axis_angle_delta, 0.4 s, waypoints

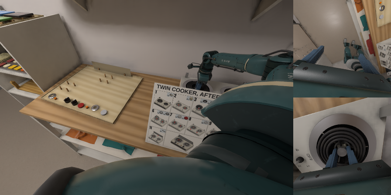R 372 -634 81, 0 1 -100, 63 -77 0, 29. L 328 296 493, 0 0 -100, 0 -100 0, 110. Base. Head -34 46. Camera 96 -46 564, 58 -39 -71, -56 -83 0

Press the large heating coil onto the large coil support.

right position: 0.1 0.0 0.1; gripper: 4.3
left position: 0.0 0.0 0.0
base: 0.0 0.0 0.0
